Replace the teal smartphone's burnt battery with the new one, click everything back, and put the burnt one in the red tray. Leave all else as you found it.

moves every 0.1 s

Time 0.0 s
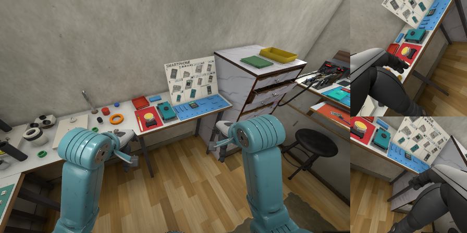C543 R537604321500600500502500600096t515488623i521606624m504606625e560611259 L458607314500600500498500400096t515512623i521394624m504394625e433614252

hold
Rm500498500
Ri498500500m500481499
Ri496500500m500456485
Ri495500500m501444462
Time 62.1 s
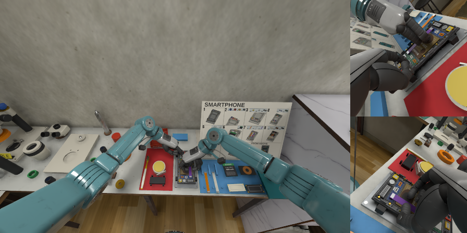C543 R515656320502597476400502501005t518532607i518562608m507544574e582593281 L492655342503600499400503507000t533422595i529390621m505460564e438597285

R501504501
R501506501
R500505500
R499503500
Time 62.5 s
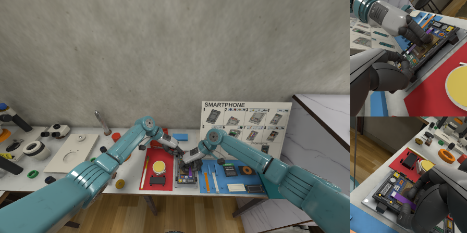C543 R515657320502597476400502501005t518533607i518562608m507544574e581593280 L492655342503600499400503507000t533422595i529390621m505460564e438597285

R498503501
R496502501
R495502500
R494502500
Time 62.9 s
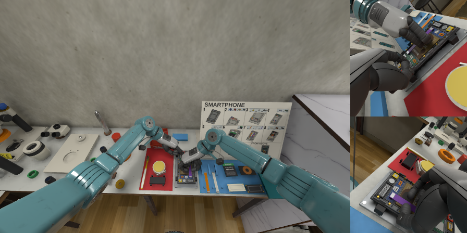C543 R514657320502597476400502501006t518532607i518561607m507544574e580593281 L492655342503600499400503507000t533422595i529390622m505460564e437597285

R493502500
R492502500t500501499
R492501500t499502499 Li499503501
R494499499
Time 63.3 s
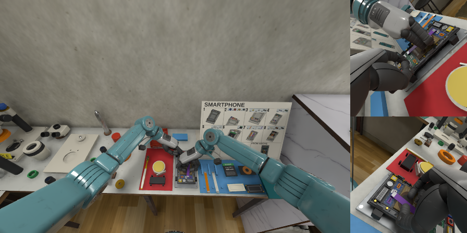C543 R512657320502597476400502501006t518531607i518561608m507544574e578594281 L492655342503600499400503507000t533422595i529390621m505460564e438597285

R500497501
R501496501
R500496501
R501497501501500500500
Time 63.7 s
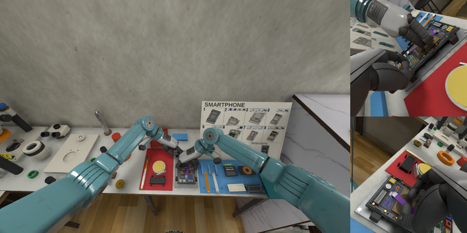C543 R511656320502597476400502501006t517532606i518562608m507544574e579593281 L492655342503600499400503507000t533422595i529390621m505460564e438597285

R503498501507500501500
R504499501513500501500
R505499501516501501500
R505499501515501501500
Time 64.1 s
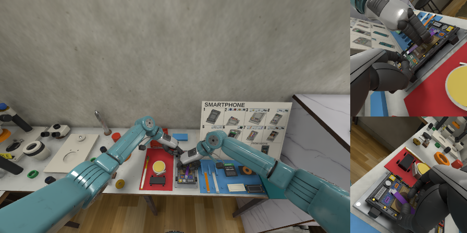C543 R513655321501600492400501502006t517532606i518562608m507544574e585594277 L492655342503600499400503507000t533422595i529390621m505460564e438597285

R503499500509500501500
hold
hold
R500501502500501500500
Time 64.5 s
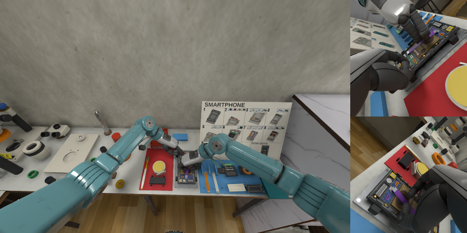C543 R513655321500600500400500502006t517532606i518562608m507544574e588594275 L492655342503600499400503507000t533422595i529390621m505460564e438597285

R500502503500505501500 Li498504501
R499503504500510502500
R499504504500513503500
R499506503500513503500
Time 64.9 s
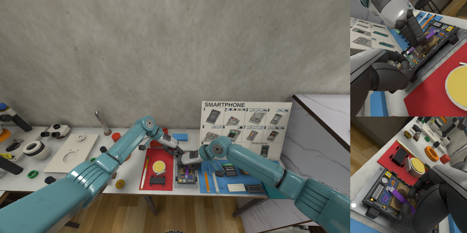C543 R513656322497600500401497517006t517532606i518562608m507544574e589596273 L492655342503600499400503507000t533422595i529390621m505460564e438597285

R500507502500509502500 Li498505502
R500507501500505501500
hold
hold
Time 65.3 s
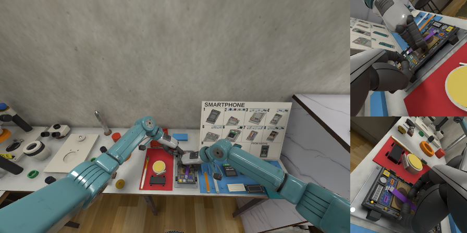C543 R513657323496600501403496524006t518532606i518562608m507544574e589597271 L492655342503600499400503507000t533422595i528390621m505460564e438597285

hold
Rt500504500i501495500 Li499505502
hold
Ri501495500
Ri500495500
Rt500499499i500498499 Li499505502
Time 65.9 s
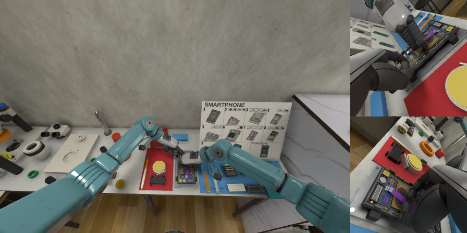C543 R512657323496600501403496524001t518535606i519557608m507544574e589597271 L492655342503600499400503507000t533422595i529390621m505460564e438597285

Rt500502498i500497498m500500498
R501504500t500505497i501496497m500500497
R501503500m500500497
R501502500i501495498m500500497
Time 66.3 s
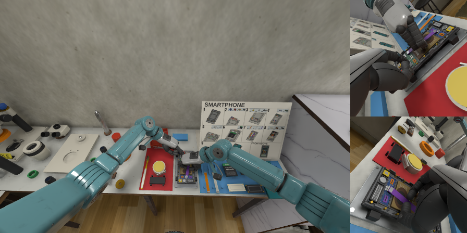C543 R512658323496600501403495524001t518534606i519557607m507544571e589597271 L492655342503600499400503507000t533422595i529390621m505460564e438597285

R501501500m500500497 Li498505502
R501499500m500500497
R501496500
R500494501t501503499i501496498m500500497
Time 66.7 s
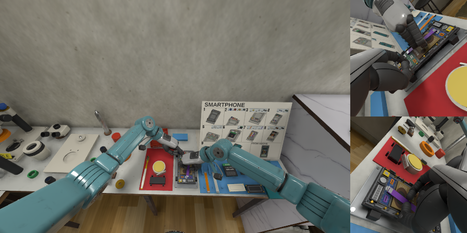C543 R513657322496600501403496524001t518534606i519557608m507544568e589597271 L492655342503600499400503507000t533422595i529390621m505460564e438597285

R500494501t500502500i500497499m500500497
R500496501t500502499m500501498
Ri500498499
Rm500500501 Li498504502
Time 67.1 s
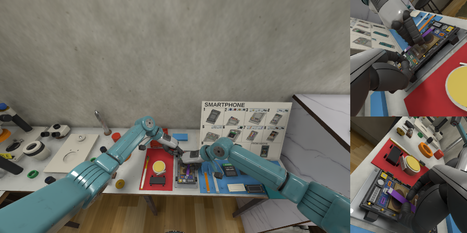C543 R513655323496600501403496524002t518534606i518557608m507544565e590597271 L492655342503600499400503507000t533422595i529390621m505460564e438597285

hold
hold
R503495501500502500500m500500501 L499499499
R507490502500505500500 L499490498500499504500i499503501
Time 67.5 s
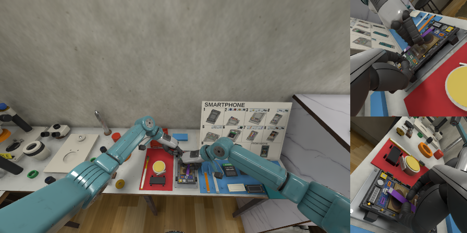C543 R513654323496600501403496525002t518534606i518557608m507544566e590596271 L492654342503600499400503507000t533422595i528391622m505460564e437597284

R512491502500513500500m500500501 L497484497500493502500i500504501
R515494502500521500500 L493483494499486500500i501499499
R517497502500525500500 L490485490497480498500i501497499e475512481
R517499503500526500500 L489488488496477497500i501496498e472512478
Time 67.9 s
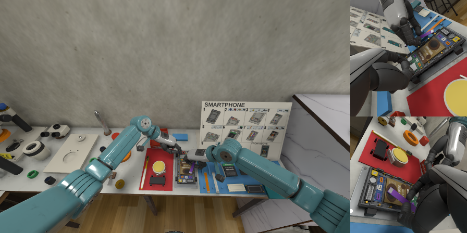C543 R519651324496600502413496549001t518534606i518557608m507544567e595597265 L489648339503600498401502489000t533422595i528393622m505460564e430601279

R517500502500526500500 L488490487496475496500
R517500502500525500500 L488491487495475496500
R517500502500525500500 L488493487495475496500
R517502503500526500500 L488494489496474496500
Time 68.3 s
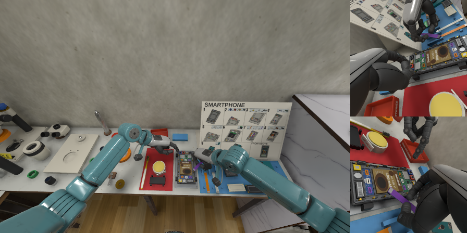C543 R527651325497600503438496578001t518534606i518557608m507544567e596601256 L484644334510599494412506453000t533422595i529390621m505460564e422607267

R517503502500526500500 L488495489496474496500
R516505502500526499500 L490496489496475496500
R515508502500525499500 L491496490496475497500
R513510502501525500500 L492496491495475497500
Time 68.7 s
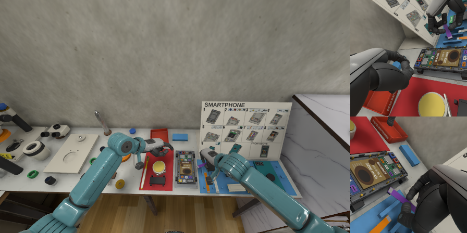C543 R534653326498600503471496596001t518534606i518557608m507544567e592607248 L480641329518598493436507423000t533422595i529390621m505460564e420612254

R509513501501526500500e479513487 L493496492495475496500
R506515500500524499500e476512490 L494495492496475496500e510507476
R502516500500515499500 L495495493496475497500e504504482
R501515500500507500500t500501499i500499499m500500501 L496494495496475497500e500502488
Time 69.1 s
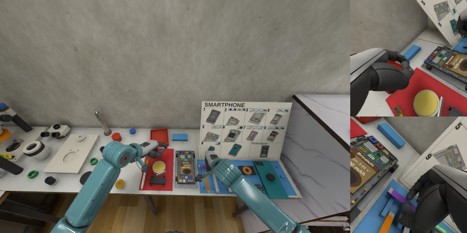C543 R537659326500600504503496600001t518534606i518557608m507544567e583611243 L477639326526596495469504405000t533422595i529390621m505460564e424615244

R500509500500502500500t500501500 L497494497496476497500e503502491
R500503500t500499500i500501500m500500499 L498495497496479497500e503501495
Rt500498500m500500499 L499497498498487498500e501501498
Rt500497500i500503500
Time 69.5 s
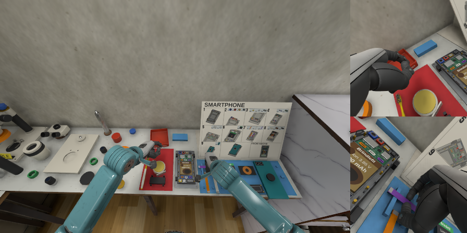C543 R537661326500600504505496600002t518533606i518558608m507544567e582612243 L476637325531595499498500400000t533422595i529390621m505460564e424615242

hold
Rt500499500i499504500m500500501
Rm500500504
Rt500501500m499500506 Lt500507508i498500501
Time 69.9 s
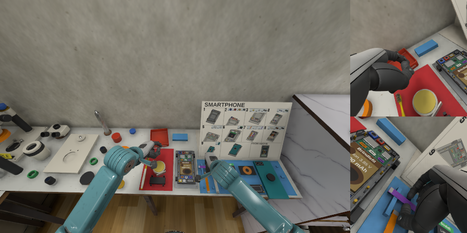C543 R537661326500600504505496600006t518532606i518562608m507544568e582612242 L476637325531595499498500400000t533422595i529390621m505460564e424615242

Lt497526523i494502502m501499503
Rm500500503 Lt491561532i490503503m501498507
Ri500499500m500500502 Lt486571523i490504502m501499507
Lt487561508i493503501m500499506
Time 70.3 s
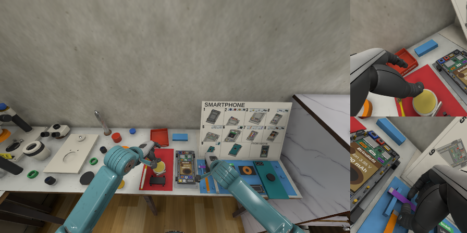C543 R537661326500600504505496600006t518532606i518562608m506543573e582612242 L476637325531595499498500400032t526472627i519392623m506458570e424615242

Lt489540496m500498504
Li498501500m500498503
hold
hold
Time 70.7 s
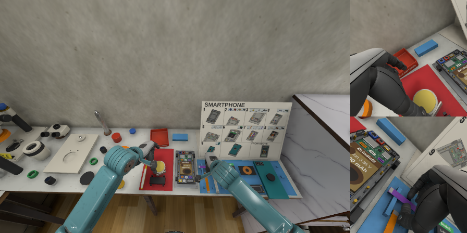C543 R537661326500600504505496600005t518532606i518562608m506543574e582612242 L476637325531595499498500400071t515511623i515394624m506456574e424615242

R500493500 L509502500t500494501i500508502e499499504
R503485500500499502500t500497501i500503500 L518505499t500488502i500514502e501499508
R514479499499498506500t499491502i499508500 L529508498t500485500i500517497e505499512
R527479496498497510500t499487501i499513500 L539511497t500487495i500513493e507498518
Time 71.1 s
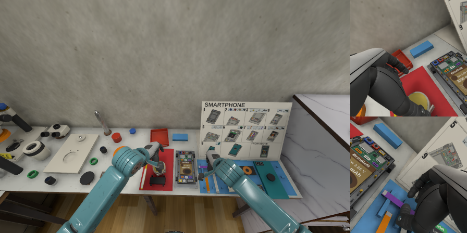C543 R539656326496600503504497600010t517529607i518565608m506544574e586610242 L484639324531595499498500400054t515501625i515408625m506456574e425615245

R538486494498495513500t498485503i498516503 L550514497499500500500t500489490i500505495e509495527
R545495493497494515500t497485507i498515507 L554516497t500495493i500503494e514494531
R546502494497495514500 L548519497t500498495e521497521
R540506495498496512500 L538520497t500496500i500504499m500500499e525500507
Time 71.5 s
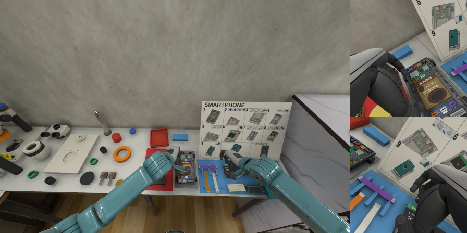C543 R556653323476597499496500600037t515512613i515583614m506544574e606599237 L505646323530595498498499400039t515491616i515416617m506456574e431613256

R526509496499498508500 L523519498t499500499i500500499m500501500e518501499
R512511498t500499501 L510517499t500500499m500500501e508501498
R503509499500500501500t501500500 L502511499m500500501
L500504500
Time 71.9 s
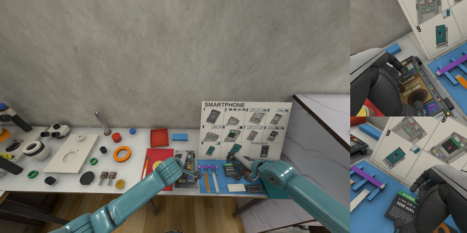C543 R563656322469595498495501600039t514510615i515584615m506544574e611595235 L511653322530595498498499400038t515490615i515416616m506457575e436614255

hold
L500500500
hold
hold
R500500500
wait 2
R500502500 L500502500
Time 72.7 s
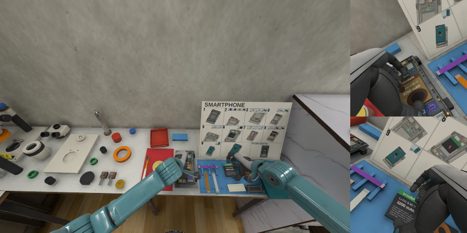C543 R563656322469595498495501600039t515510614i515584615m506544574e611595235 L511653322531595498498499400038t515490615i515416616m506457575e436614255

R501504500 L500504501
R501504500 L500505501
R500504501 L500505501
R500504501 L500505500
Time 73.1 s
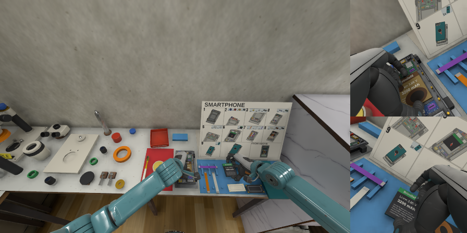C543 R563658322469595498495501600039t515510614i515584615m506544574e611595235 L511655323531595498498499400038t515490615i515416616m506457575e437614255

R500504500 L500505500
L500503500
Rt500503496i500496496 Lt500498497i500503496
R500502500t500502500i500497500 L500504500t500498499i500502500m500500499
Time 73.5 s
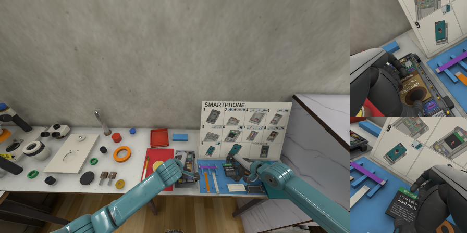C543 R563659322469595498495501600036t515511613i515582613m506544574e610595236 L511656323531595498498499400037t515489613i516418614m506457575e437614255

R500503500t500505500i500495500m500500498 L500504500t500495500i500505500m500500497
R500502500499500500500t500505499i500495499m500500497 Lt500495500i500504500
Ri501495498m500500497 Li500504499m500500497
Rt500505498m500500497 L500504500m500500497
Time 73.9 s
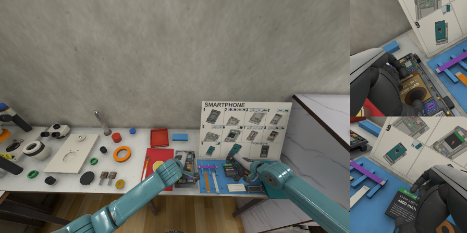C543 R563659322469595497495501600036t515512612i515581613m506544571e610596236 L511656323531595498498499400036t515489613i515419614m506456571e437614255

Rm500500497 Lm500500497
Rm500500497 Lm500500497
Lm500500497
R500501499m500500497 Lm500500497
R499495499 L499501499
